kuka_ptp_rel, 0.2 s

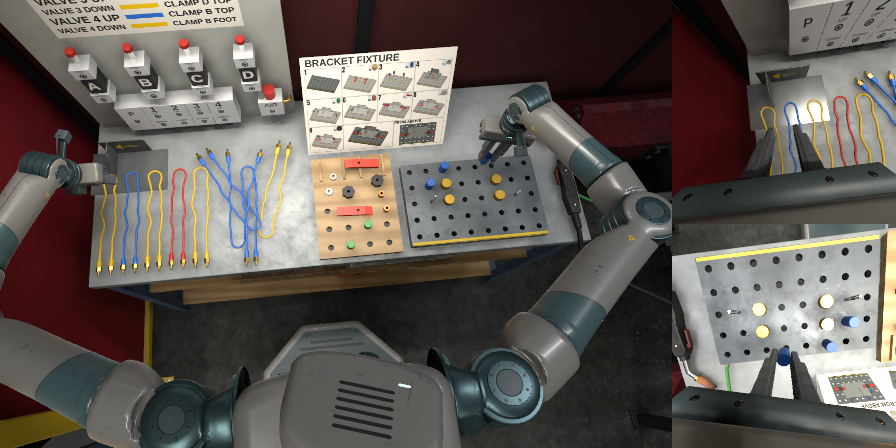R joints 78 57 -91 80 -94 78 -142, 641 -477 101, -1 1 -100, 25 97 0, 23. L joints 81 69 -98 83 -97 56 17, 657 580 108, 31 0 -95, 1 -100 0, 34. Torso joints 789. Base. Camera 146 15 1199, 29 -4 -96, -9 -100 2

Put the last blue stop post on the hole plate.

R: PTP_REL {A1 -1.27, A2 -0.42, A3 0.20, A4 -3.99, A5 0.19, A6 -1.29, A7 -3.62}
R: GRIP(0.1)
